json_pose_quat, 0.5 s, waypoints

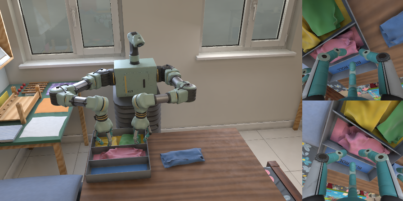R 495 -202 130, 0 5 -100, 3 100 5, 35, tips 0 -25 146, 22 13 146, -22 13 146. L 498 -22 129, 0 -8 -100, 4 100 -8, 36, tips 0 26 147, 23 -13 147, -23 -13 147. Base. Camera 1640 -96 973, -88 11 -47, 13 99 -2
{"right": {"position": [0.495, -0.202, 0.130], "rotation": [0.001, 0.017, 1.000, 0.025], "gripper": 0.035, "thumb": [0.000, -0.025, 0.146], "index": [0.022, 0.013, 0.146], "middle": [-0.022, 0.013, 0.146]}, "left": {"position": [0.498, -0.022, 0.129], "rotation": [0.002, 0.020, 0.999, -0.038], "gripper": 0.036, "thumb": [0.000, 0.026, 0.147], "index": [0.023, -0.013, 0.147], "middle": [-0.023, -0.013, 0.147]}, "base": [0.000, 0.000, 0.000]}

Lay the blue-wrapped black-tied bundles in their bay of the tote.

{"right": {"position": [0.499, -0.170, 0.131], "rotation": [0.000, 0.017, 0.999, 0.032], "gripper": 0.050, "thumb": [0.000, -0.033, 0.146], "index": [0.029, 0.017, 0.146], "middle": [-0.029, 0.017, 0.146]}, "left": {"position": [0.503, 0.017, 0.131], "rotation": [0.003, 0.015, 0.999, -0.050], "gripper": 0.050, "thumb": [0.000, 0.033, 0.147], "index": [0.029, -0.017, 0.147], "middle": [-0.029, -0.016, 0.147]}}
